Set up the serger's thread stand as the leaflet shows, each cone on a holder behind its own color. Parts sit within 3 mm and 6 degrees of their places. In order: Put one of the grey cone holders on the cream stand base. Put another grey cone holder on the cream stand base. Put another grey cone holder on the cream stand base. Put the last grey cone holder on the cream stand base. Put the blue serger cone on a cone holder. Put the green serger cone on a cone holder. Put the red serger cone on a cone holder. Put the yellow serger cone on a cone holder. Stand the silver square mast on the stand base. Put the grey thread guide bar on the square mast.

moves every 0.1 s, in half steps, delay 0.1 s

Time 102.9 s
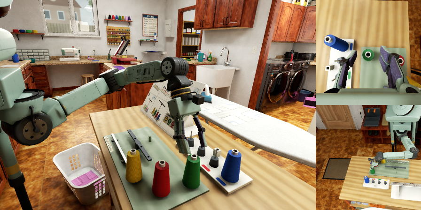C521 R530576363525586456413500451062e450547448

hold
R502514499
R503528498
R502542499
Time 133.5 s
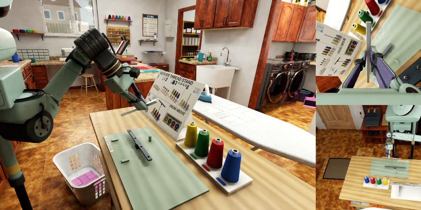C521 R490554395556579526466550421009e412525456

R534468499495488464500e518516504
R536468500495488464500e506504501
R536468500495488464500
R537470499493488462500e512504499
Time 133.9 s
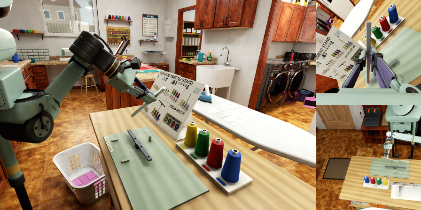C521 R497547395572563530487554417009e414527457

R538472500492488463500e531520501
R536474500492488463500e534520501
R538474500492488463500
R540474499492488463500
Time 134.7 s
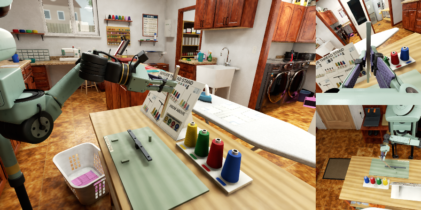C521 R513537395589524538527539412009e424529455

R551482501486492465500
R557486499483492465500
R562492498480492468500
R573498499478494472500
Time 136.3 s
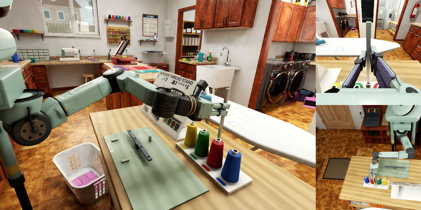C521 R561558395587522545546500411009e456545442

hold
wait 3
R501502502
R503506500
R503510500
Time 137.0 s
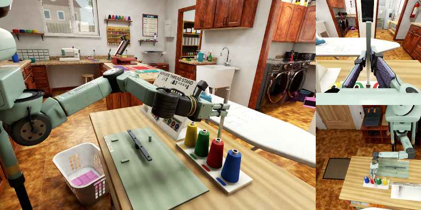C521 R561559395587523544546500411009e456545442

R502512499
R500510500
R500510500
R500510500
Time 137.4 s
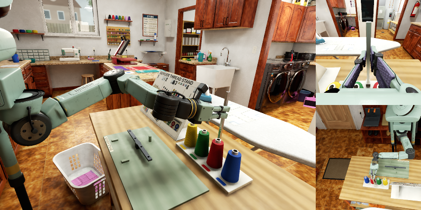C521 R561561395587523544546500411009e456547442

R500510500
R500510500
R500510500
R500512500
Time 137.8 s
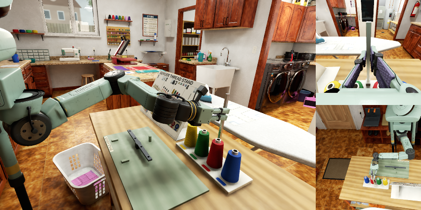C521 R561563395587523544546500411009e456548442

R500512500
R500510500
R500510500
R500510500
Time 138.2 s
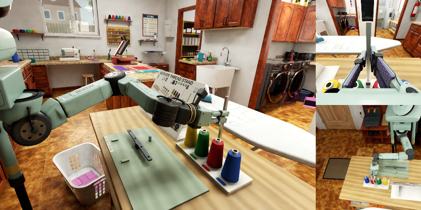C521 R561566395587523544546500411009e457549442

R500510500
R500510500
R500512500
R500508500
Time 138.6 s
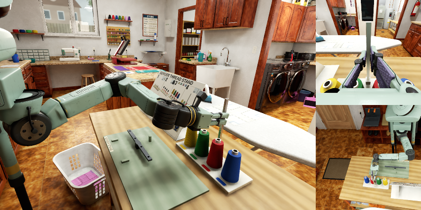C521 R561568395587523544546500411009e457550442

R500504500
hold
hold
R500500500500500500518
hold
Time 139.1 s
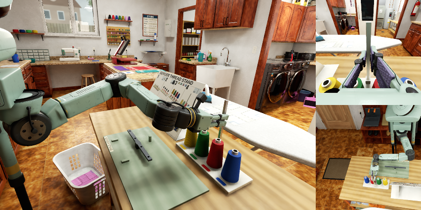C521 R561569395587523544546500411009e457550442

hold
hold
hold
hold
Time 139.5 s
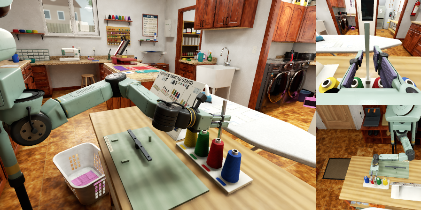C521 R561569395587523544546500411027e457550442

hold
hold
hold
hold
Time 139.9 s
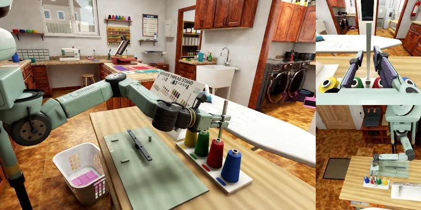C521 R561569395587523544546500411027e457550442

hold
hold
R500480500
R497464500501502502500
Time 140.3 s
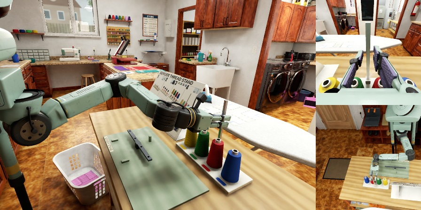C521 R561569395587523544546500411027e457550442

R481466495502508509500
R463480488502518519500e463470524
R448490485504524525500
R441492486505528526500
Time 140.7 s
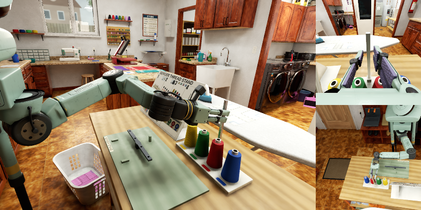C521 R556563394588530538538505408027e450544446

R436498486504528525500
R433502489504528525511
R430504491504530525500
R431504493504532522500
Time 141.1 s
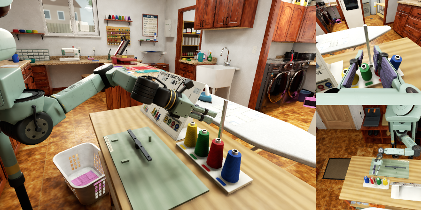C521 R543562391587544521517513402029e438542454

R430508499503532520500
R430512501503532520500
R431516506503534520500
R431518509503534520500
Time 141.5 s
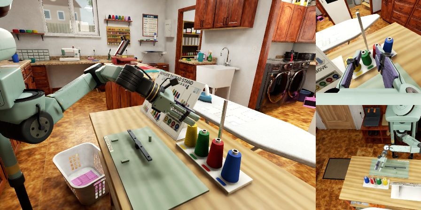C521 R528564390583556503493516402038e423545462

R431520513502534519500
R433520514501534517500
R435522520501536517500
R434524523501536514500
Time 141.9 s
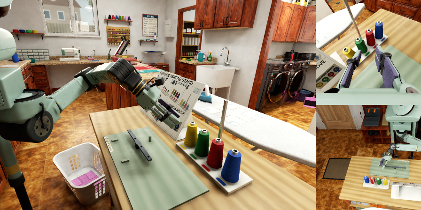C521 R516567392575565487470516406038e412551466

R435528528501538514500
R437530529500538513500
R439534532497538512500
R440538537497536512500
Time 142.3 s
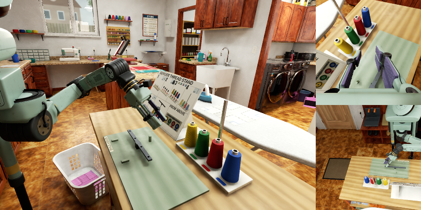C521 R501573398561572467443512419038e397567470

R442540540497536512500
R445544540496538511500
R448550541495538509500
R452556540496536508500
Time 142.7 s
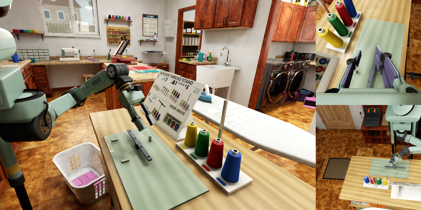C521 R489581406546574451423505436038e388582469

R463560534496532508500
R474558525498526507500
R485544514498514504500
R495526506
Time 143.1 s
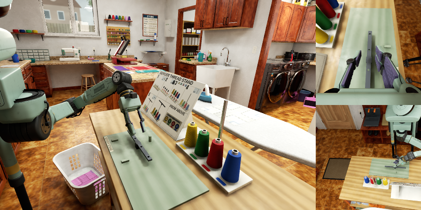C521 R482593412532574441412501453038e385593467

R498512501
hold
hold
hold
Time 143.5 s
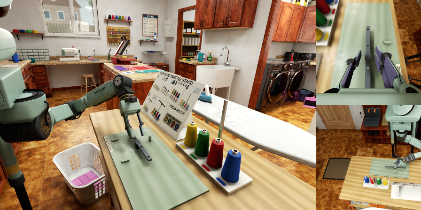C521 R481595412531574441411500454038e385593466

R501508502
R503518500
R503528500
R502532499
R500530500
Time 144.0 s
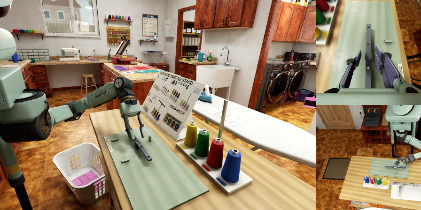C521 R482599412531574441411500454038e384596465

R500526500
R500520500
R500512500
hold
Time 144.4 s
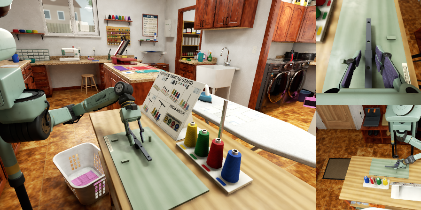C521 R482604412531574441411500454038e383599464

hold
R500500500500500500462
hold
hold
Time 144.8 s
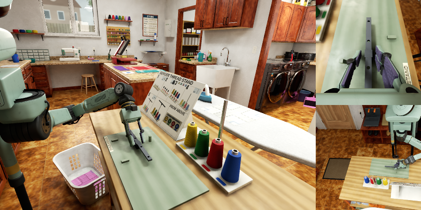C521 R482604412531574441411500454036e383599464

hold
hold
hold
hold
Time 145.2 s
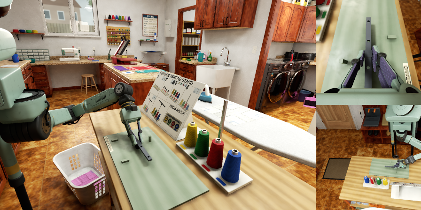C521 R482604412531574441411500454021e383599464

hold
hold
hold
R500480500
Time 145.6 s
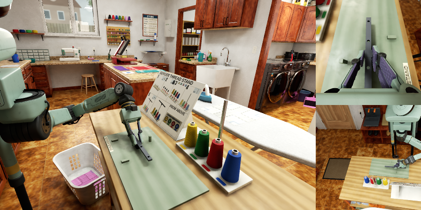C521 R482604412531574441411500454020e383599464

R503458500
R509428498
R518410496
R531402494
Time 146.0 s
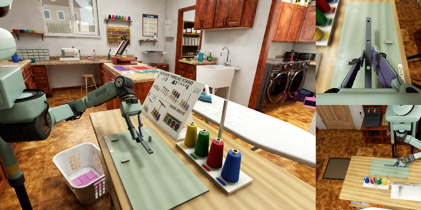C521 R483594412531574441411500454020e386594466

R542404492
R554408491
R561414488
R569418487
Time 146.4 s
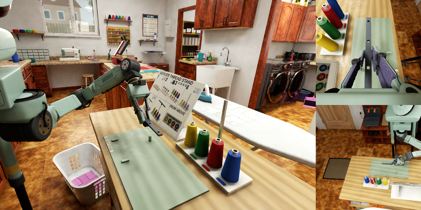C521 R492574411531575441411500454020e398579469

R573424486
R580428486
R582436484
R585440485
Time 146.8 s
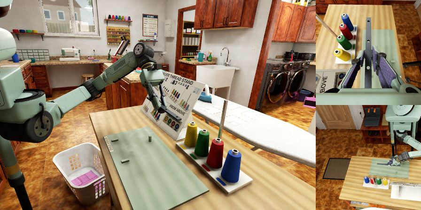C521 R508559408530574440411500454020e415564468

R589444484
R593450483
R597454485
R599460484
